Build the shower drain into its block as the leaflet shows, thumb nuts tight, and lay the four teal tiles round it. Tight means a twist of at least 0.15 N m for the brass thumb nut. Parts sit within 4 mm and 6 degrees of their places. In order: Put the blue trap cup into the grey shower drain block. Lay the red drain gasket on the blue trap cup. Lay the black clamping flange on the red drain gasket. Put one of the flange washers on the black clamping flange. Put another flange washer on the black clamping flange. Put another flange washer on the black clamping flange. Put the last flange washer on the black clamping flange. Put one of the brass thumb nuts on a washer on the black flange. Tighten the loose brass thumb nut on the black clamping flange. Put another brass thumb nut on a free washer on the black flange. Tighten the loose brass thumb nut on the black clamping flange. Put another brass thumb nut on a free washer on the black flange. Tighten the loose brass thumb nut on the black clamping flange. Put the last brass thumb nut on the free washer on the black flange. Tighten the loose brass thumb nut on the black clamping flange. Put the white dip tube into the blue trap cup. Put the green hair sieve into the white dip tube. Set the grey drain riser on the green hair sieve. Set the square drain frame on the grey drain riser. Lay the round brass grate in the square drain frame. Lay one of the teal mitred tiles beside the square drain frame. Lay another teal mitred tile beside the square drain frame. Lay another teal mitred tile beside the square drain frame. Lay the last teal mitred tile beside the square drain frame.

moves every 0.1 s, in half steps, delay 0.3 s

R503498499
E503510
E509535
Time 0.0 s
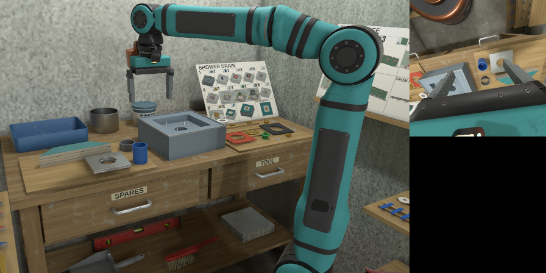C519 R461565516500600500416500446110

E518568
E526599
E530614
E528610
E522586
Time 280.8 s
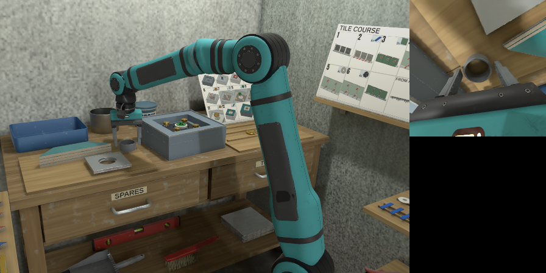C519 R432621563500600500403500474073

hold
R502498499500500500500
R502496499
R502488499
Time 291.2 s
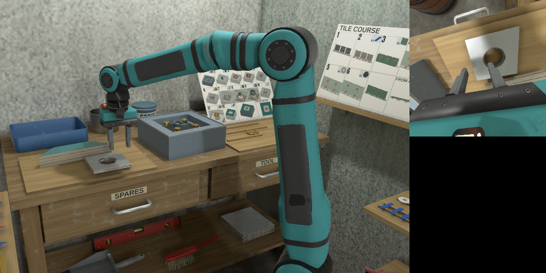C519 R433613530500600500414500449045

R503520499
hold
R503502499
R503498499500500500476
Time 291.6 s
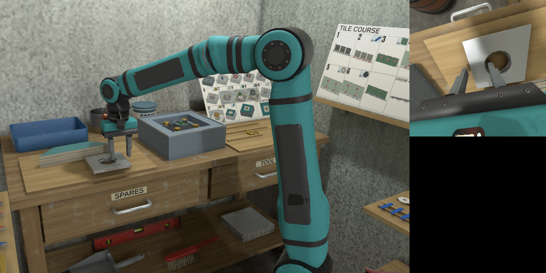C519 R433621530500600500414500449045

R503498499
hold
hold
R503496499
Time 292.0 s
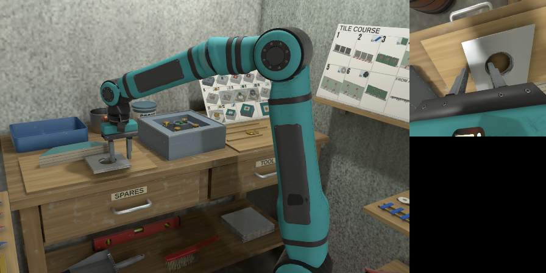C519 R433622530500600500414500449039

R503488499
R503480499
R501470498
R503464499
R503470499
R502478501
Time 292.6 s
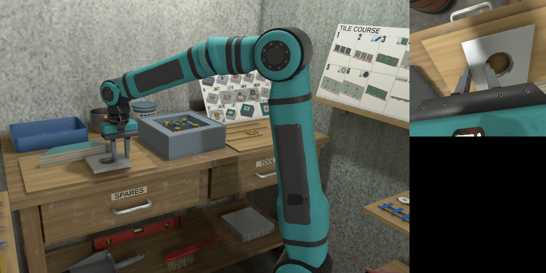C519 R433620530501600500414501449031

R500488500499500502500
hold
hold
R503494499
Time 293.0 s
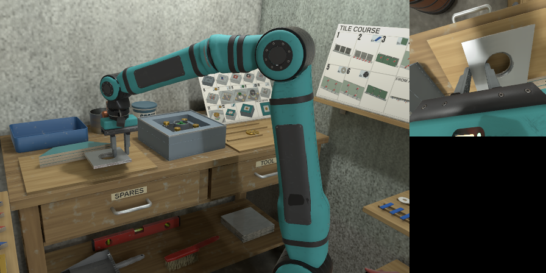C519 R433617530501600500414501449031

R503490499
R504474500
R507452504
R518428517
R533412534499498502500
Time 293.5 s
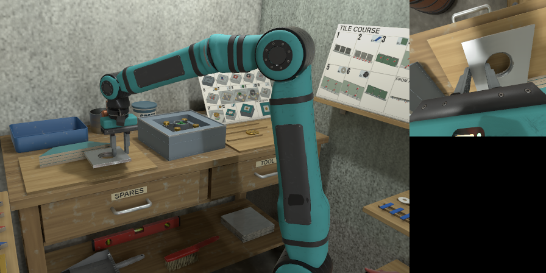C519 R433616530501600500414501449031

R554412558
R570420577
R585440591501498503500
R591458600502496501500
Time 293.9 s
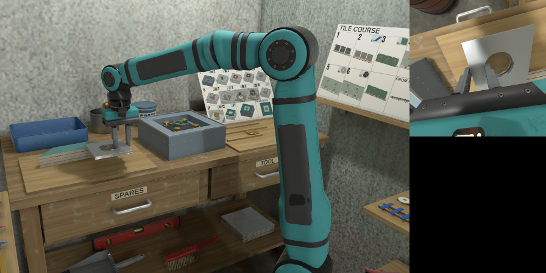C519 R436606533500600500414500448031

R597474606
R598484608500496500500
R600490608500496500500
R600494608500496500500
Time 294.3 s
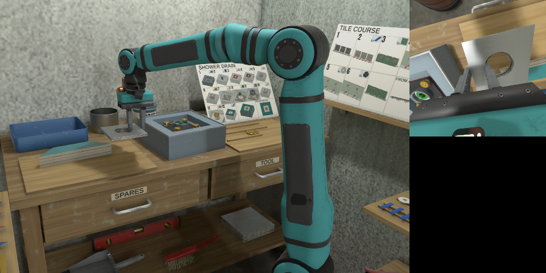C519 R448598547500600500415500447031

R600496607500496500500
R599496608500496500500
R599498608500496500500
R598498609502496501500
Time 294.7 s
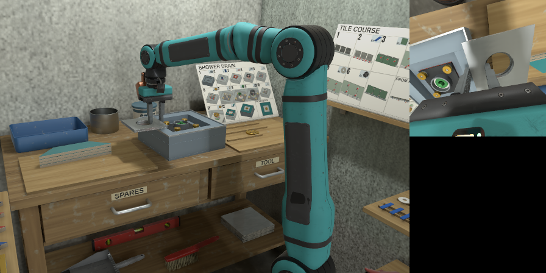C519 R463597564500600500416500445031

R594500604
R586502595502496501500
R570504578
R555504558
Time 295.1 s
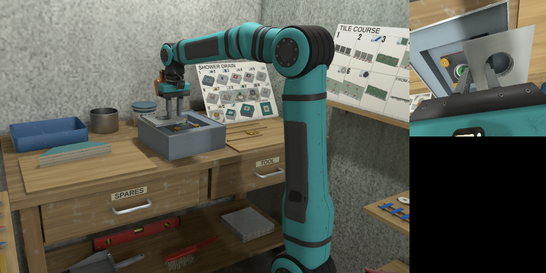C519 R478597581500600500418499443031

R534502536
hold
hold
hold
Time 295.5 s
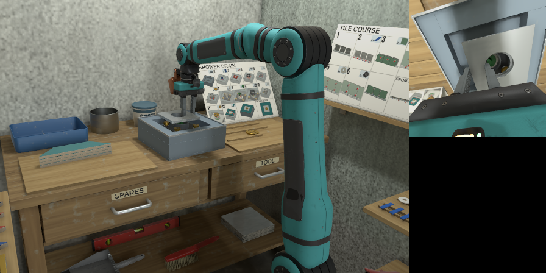C519 R488598593499600500418499442031

hold
hold
hold
R500498497
R498498496
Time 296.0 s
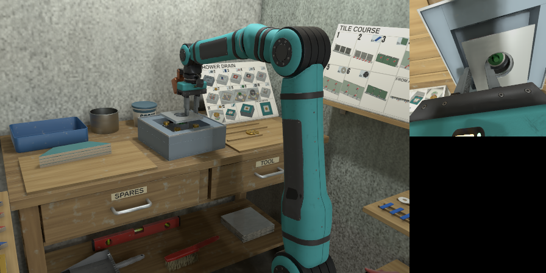C519 R490598594500600500418500442031

hold
hold
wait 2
R501504498
R501512496
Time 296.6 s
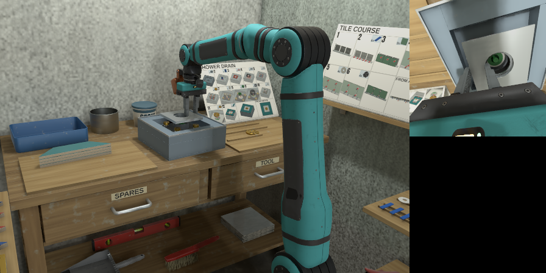C519 R489598594500600500418500442031

R501518496
R500516497
R501514498
R501512498
R501508498
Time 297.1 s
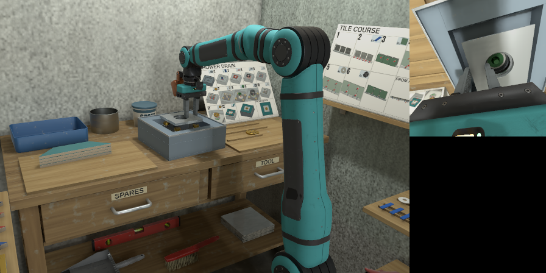C519 R489601594500600500418500442031

hold
hold
hold
R501498498500500500514
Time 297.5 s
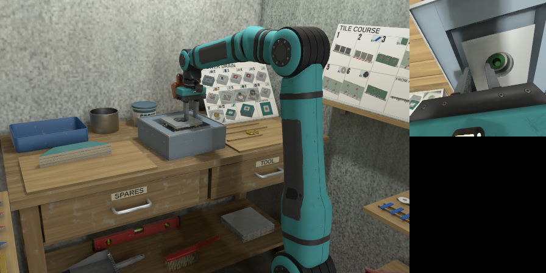C519 R489603594500600500418500442031

R501498498500500500509
hold
hold
R503490500
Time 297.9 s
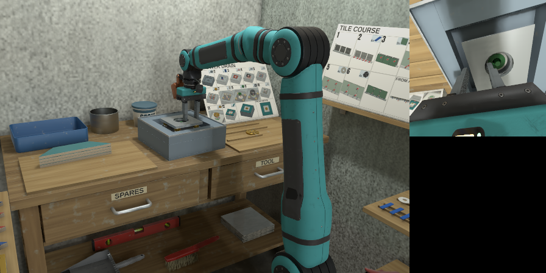C519 R489603594500600500418500442045

R509476501
R530468509
R563470522
R592478536500500500532
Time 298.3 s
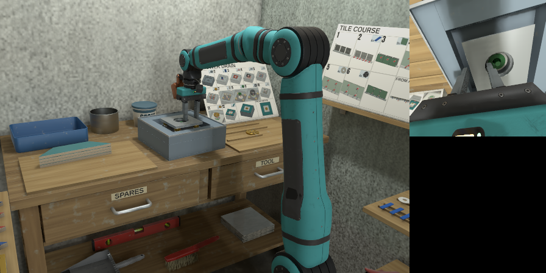C519 R489602594500600500418500442040

R615486545
R629492550
R635494551
R637496552
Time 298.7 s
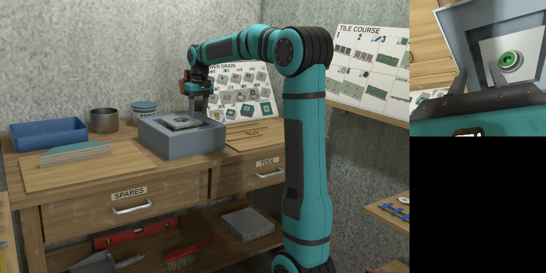C519 R499599598499600500418500442061

R637498552
R635502551
R635508551
R633520550
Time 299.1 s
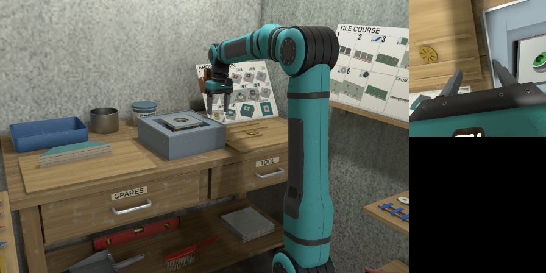C519 R521598607499600500418499442072

R629534550
R615554545
R597572536
R570580525
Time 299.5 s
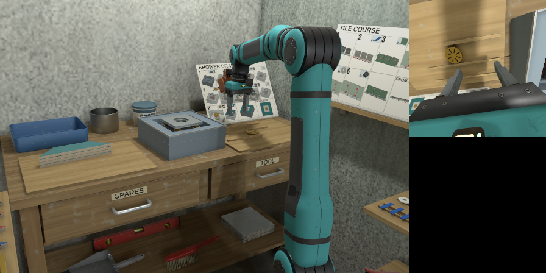C519 R542601615499600500418499442072

R541578514
R521558505
R507534500
hold
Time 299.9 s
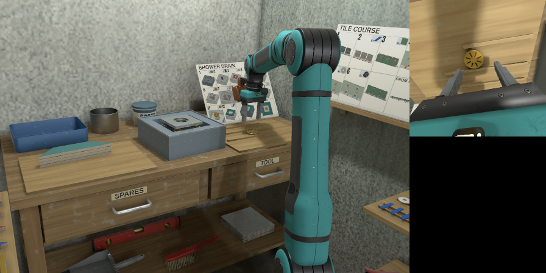C519 R555613620499600500418499442072

hold
hold
hold
R500510497
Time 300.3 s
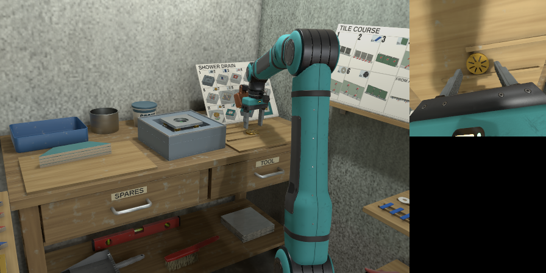C519 R556617621500600500418500442072

R500524497
R498532499
R498532499
R498522499
R500512497
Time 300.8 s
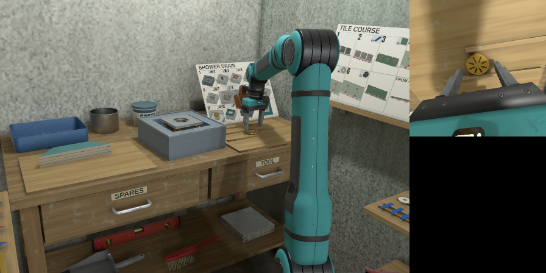C519 R556619621500600500418500442072

hold
hold
R501498498500500500475
hold
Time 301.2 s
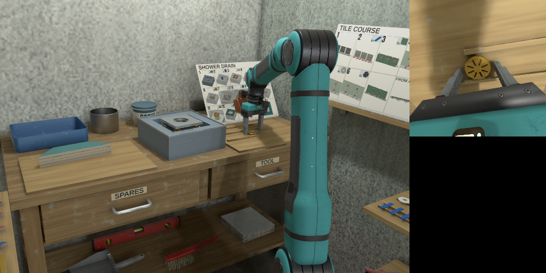C519 R556623621500600500418500442072

hold
hold
hold
hold
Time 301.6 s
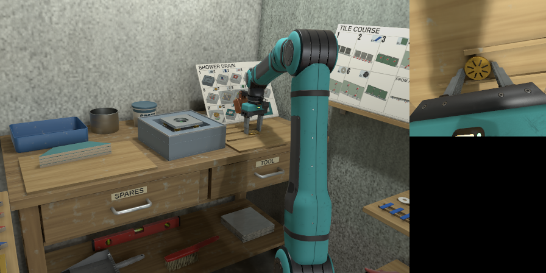C519 R556624621500600500418500442056

R500494497
R500486497
R500476497
R500468497
R500468497
R498474499
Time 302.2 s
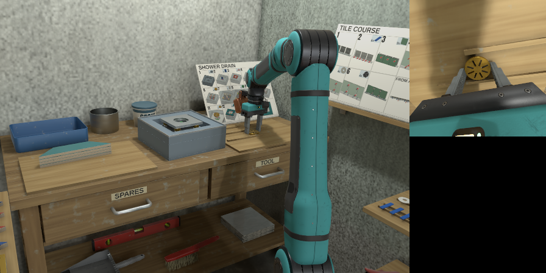C519 R556622621500600500418500442056

hold
hold
R500496497
hold
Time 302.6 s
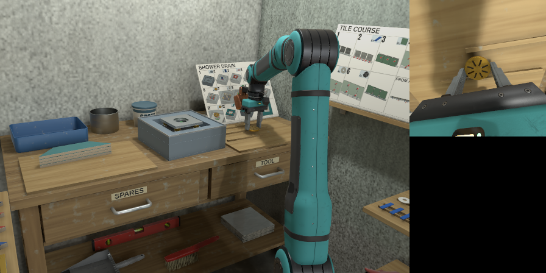C519 R556619621500600500418500442056

hold
R498476496
R493454495
R481426489
R462408481
R434408468
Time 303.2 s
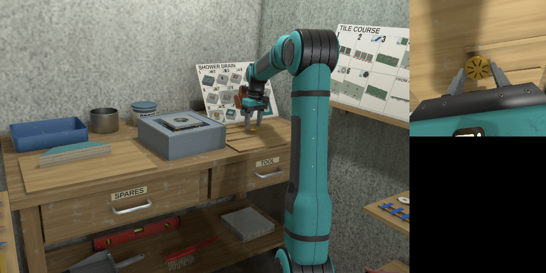C519 R556617621500600500418500442056

R410416458
R391436450
R380454445
R372470442
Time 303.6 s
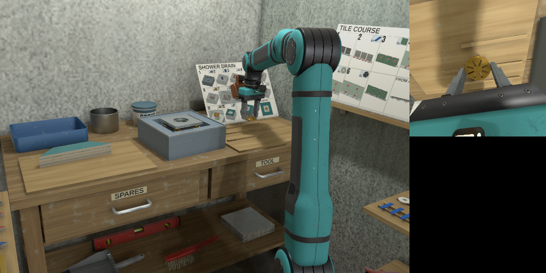C519 R548603617500600500418500442056

R371484440
R369492439
R367494438
R367496438
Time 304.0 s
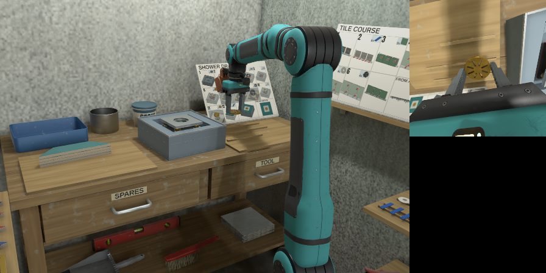C519 R531598610500600500418500442056

R367496438
R367498438
R369500439
R376502444
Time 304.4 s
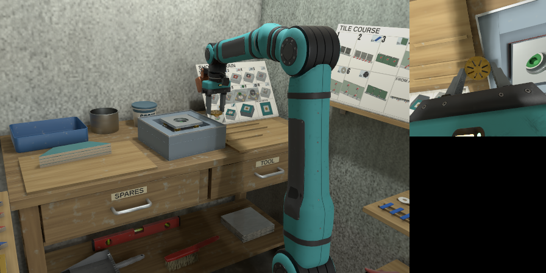C519 R509598600500600500418500442056

R387502449
R408504457
R430506468
R456504479
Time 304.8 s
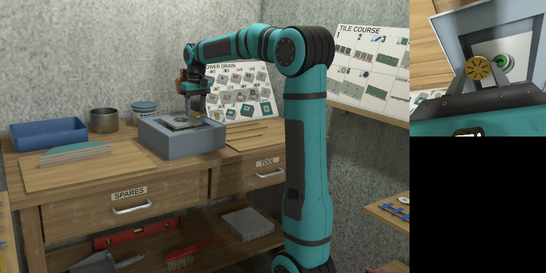C519 R491598592500600500418500442056

hold
hold
R500498497
hold
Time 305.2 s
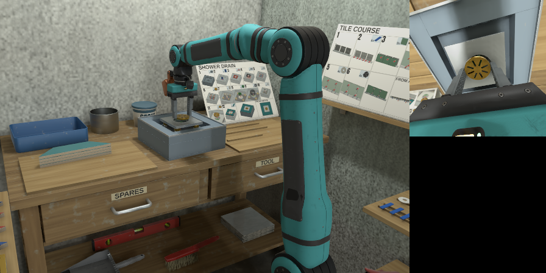C519 R480599587500600500418500442056

hold
R503504500
R502508501
R502512501
R500510500
R501506498
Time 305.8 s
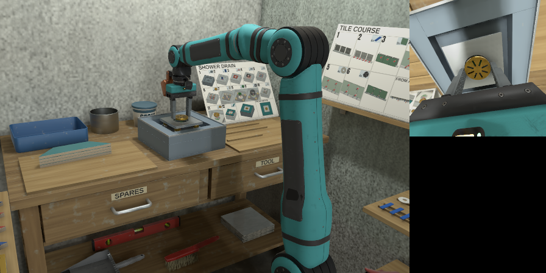C519 R480599587500600500418500442056

hold
hold
hold
R501498498500500500514
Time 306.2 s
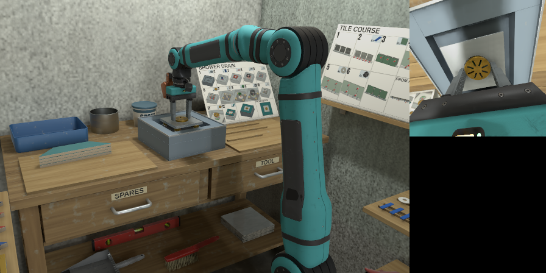C519 R480601587500600500418500442056

R501498498500500500510
hold
hold
hold
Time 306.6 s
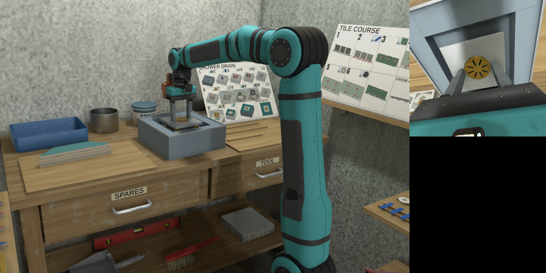C519 R480602587500600500418500442068

hold
R492486494500506500500
R479476488500518500500
R452472471500540500500
R425478457500564500508
R401486443500582500500
